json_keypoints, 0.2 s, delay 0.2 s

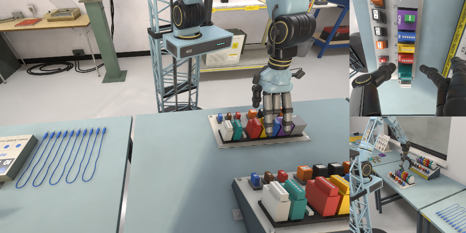R 655 -13 149, 3 0 -100, 94 -35 3, 61, tips 0 -43 175, 30 111 167, 0 41 178, -30 113 167. Camera 964 -509 585, -67 30 -68, 44 90 -3
{"arm": {"points": [651.0, -12.8, 269.4, 617.0, 1.3, 148.3, 692.5, -27.0, 150.7], "thumb": [0.0, -42.7, 175.1], "index": [30.3, 111.0, 167.4], "middle": [0.0, 41.3, 177.6], "ring": [-30.3, 113.0, 166.8]}}

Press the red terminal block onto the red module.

{"arm": {"points": [650.9, -12.8, 333.7, 614.5, 1.9, 212.6, 693.6, -27.7, 214.8], "thumb": [0.0, -44.6, 176.1], "index": [30.3, 124.0, 157.4], "middle": [0.0, 43.0, 177.6], "ring": [-30.3, 119.8, 161.0]}}
